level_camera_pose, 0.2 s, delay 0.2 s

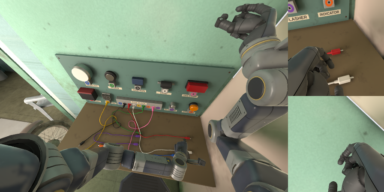R 228 68 356, -50 -9 86, 85 -23 47, 24, tips 16 20 106, 16 74 107, 7 44 74, -10 40 66, -21 39 60. L 278 735 163, 52 85 -3, -6 1 -100, 25, tips 16 -19 106, 17 -75 108, 6 -44 74, -10 -40 66, -22 -39 60. Base. Camera 757, 0 76 65, 100 0 0
R557517339450491586585477547024t500500500i500500500m500500500r500500500l500500500 L570684291552585497494501400025t500500500i500500500m500500500r500500500l500500500 B500500500

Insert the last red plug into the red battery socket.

Rr500500499 L566681291552585497494501400025l501500500
